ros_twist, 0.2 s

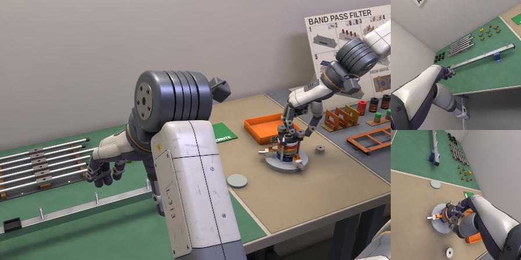R 484 -106 95, 0 0 -100, 82 57 0, 16, tips 15 30 124, 24 61 125, 6 62 126, -10 43 56, -22 41 51. L 438 446 241, 0 0 -100, -100 0 0, 96, tips 15 12 123, 21 -106 124, 4 -106 125, -13 -107 122, -28 -104 102. Base. Camera -7 771 665, 61 -62 -50, -72 -70 -1

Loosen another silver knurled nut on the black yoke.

right_twist: {linear: {x: -0.003, y: 0.003, z: 0.000}, angular: {x: -0.01, y: 0.00, z: -0.04}}
right_gripper: {position: 0.001}
right_thumb: {thumb_x: 0.005, thumb_y: -0.019, thumb_z: 0.004}
right_index: {index_x: 0.000, index_y: 0.009, index_z: 0.004}
right_middle: {middle_x: 0.001, middle_y: 0.010, middle_z: 0.004}
right_ring: {ring_x: 0.000, ring_y: 0.000, ring_z: 0.000}
right_little: {little_x: 0.000, little_y: 0.000, little_z: 0.000}
left_twist: {linear: {x: 0.000, y: 0.000, z: 0.000}, angular: {x: 0.00, y: 0.00, z: 0.00}}
left_gripper: {position: 0.096}
left_thumb: {thumb_x: 0.000, thumb_y: 0.000, thumb_z: 0.000}
left_index: {index_x: 0.000, index_y: 0.000, index_z: 0.000}
left_middle: {middle_x: 0.000, middle_y: 0.000, middle_z: 0.000}
left_ring: {ring_x: 0.000, ring_y: 0.000, ring_z: 0.000}
left_little: {little_x: 0.000, little_y: 0.000, little_z: 0.000}
cmd_vel: {linear: {x: 0.000, y: 0.000}, angular: {z: 0.00}}
